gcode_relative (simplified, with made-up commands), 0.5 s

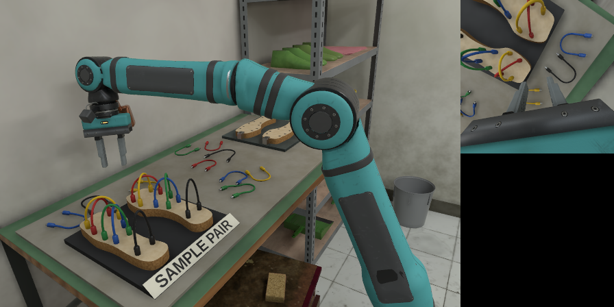R 786 206 139, -11 11 -99, 75 66 -1, 39. Camera 47 670 490, 56 -73 -39, -81 -58 -6

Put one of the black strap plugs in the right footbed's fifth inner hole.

G91 G1 X20.2 Y14.1 Z-56.3 A0.3 B0.3 C-3.7 S38.6
